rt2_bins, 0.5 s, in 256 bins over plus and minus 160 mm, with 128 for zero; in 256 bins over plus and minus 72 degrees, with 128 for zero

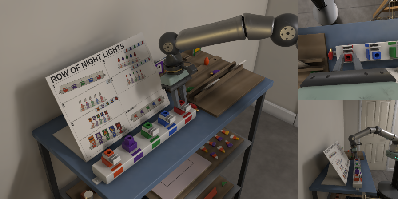R 689 39 939, -24 11 -97, 44 90 0, 28. Base. Camera 493 1015 1703, 24 -76 -61, -95 -30 0

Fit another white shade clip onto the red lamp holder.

0 128 128 127 128 128 128 151 128 128 128
